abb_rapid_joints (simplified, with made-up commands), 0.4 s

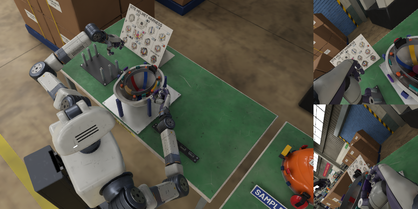R joints 39 0 -71 75 -20 -2 146, 493 296 969, -20 98 -1, 98 20 1, 18, tips 17 24 106, 17 69 108, 6 45 64, -10 42 57, -22 42 52. L joints -44 71 61 103 74 -71 9, 419 599 1050, 0 0 -100, -97 -23 0, 27, tips 16 -18 106, 16 -76 108, 6 -44 74, -10 -40 66, -22 -39 60. Torso joints 727. Base. Camera 44 -451 2113, 29 48 -83, 85 -53 0
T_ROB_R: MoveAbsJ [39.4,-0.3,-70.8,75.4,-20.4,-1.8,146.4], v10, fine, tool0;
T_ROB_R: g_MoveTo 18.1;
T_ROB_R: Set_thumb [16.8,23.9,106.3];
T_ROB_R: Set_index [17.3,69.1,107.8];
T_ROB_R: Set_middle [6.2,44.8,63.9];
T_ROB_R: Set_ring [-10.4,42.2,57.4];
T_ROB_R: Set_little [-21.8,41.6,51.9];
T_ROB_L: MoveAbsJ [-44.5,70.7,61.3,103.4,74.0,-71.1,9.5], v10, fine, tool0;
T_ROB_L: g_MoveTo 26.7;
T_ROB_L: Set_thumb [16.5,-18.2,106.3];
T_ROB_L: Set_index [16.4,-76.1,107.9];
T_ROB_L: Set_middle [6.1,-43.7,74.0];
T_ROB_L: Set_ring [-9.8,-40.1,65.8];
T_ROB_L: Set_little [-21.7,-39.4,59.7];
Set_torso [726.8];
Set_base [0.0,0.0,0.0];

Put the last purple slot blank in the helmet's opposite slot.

T_ROB_R: MoveAbsJ [38.6,-0.6,-70.2,74.7,-20.4,-1.1,146.2], v10, fine, tool0;
T_ROB_R: g_MoveTo 3.1;
T_ROB_R: Set_thumb [16.6,25.7,105.5];
T_ROB_R: Set_index [18.0,64.2,106.4];
T_ROB_R: Set_middle [6.3,44.9,63.9];
T_ROB_R: Set_ring [-10.2,42.1,57.3];
T_ROB_R: Set_little [-21.5,41.6,51.8];
T_ROB_L: g_MoveTo 26.6;
T_ROB_L: Set_thumb [16.4,-18.3,106.2];
T_ROB_L: Set_index [16.5,-75.9,107.9];
T_ROB_L: Set_middle [6.1,-43.8,73.7];
T_ROB_L: Set_ring [-9.9,-40.0,65.8];
T_ROB_L: Set_little [-21.4,-39.5,59.4];
